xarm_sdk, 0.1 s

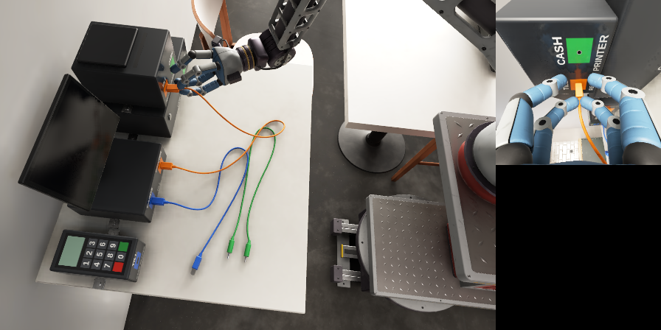R 898 -169 138, 86 50 -5, -4 -4 -100, 27, tips 18 -23 147, 18 21 147, -18 9 146, -18 -6 146. Camera 712 311 759, 1 -41 -91, -99 -11 4
arm.set_servo_cartesian([898.3, -168.7, 138.0, -93.1, -0.7, -59.9])
arm.set_gripper_position(185)
arm.move_thumb(18.2, -22.6, 146.6)
arm.move_index(18.4, 20.9, 146.9)
arm.move_middle(-18.4, 9.2, 146.4)
arm.move_ring(-18.4, -6.5, 145.6)

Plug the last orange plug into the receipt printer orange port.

arm.set_servo_cartesian([915.4, -171.7, 139.1, -92.8, -1.1, -61.4])
arm.set_gripper_position(187)
arm.move_thumb(18.1, -22.6, 146.6)
arm.move_index(18.4, 21.4, 147.1)
arm.move_middle(-18.4, -41.9, 99.7)
arm.move_ring(-18.4, 42.4, 100.2)
